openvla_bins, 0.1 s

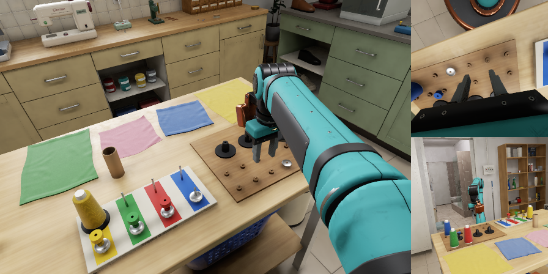R 166 51 701, 4 78 62, -91 29 -31, 42. Camera 579, -6 -78 -63

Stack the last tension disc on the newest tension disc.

143 128 136 128 128 128 97
